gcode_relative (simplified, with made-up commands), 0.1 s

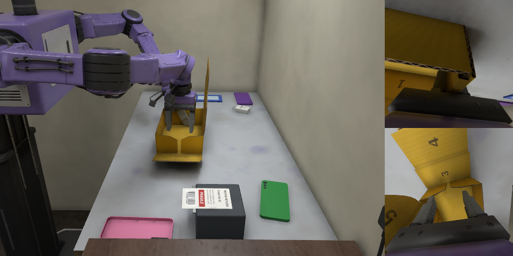R 485 -7 99, -1 2 -100, -99 13 2, 63. L 502 218 20, 45 -2 -89, 2 100 -1, 16. Base. Camera 532 -953 548, -1 90 -43, 100 1 1

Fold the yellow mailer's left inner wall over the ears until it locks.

T1 G91 G1 X1.7 Y-12.3 Z0.5 A0.5 B0.5 C-3.8 S58.8
T2 G91 G1 X-0.2 Y0.2 Z0.7 A0.0 B0.0 C0.0 S0.4
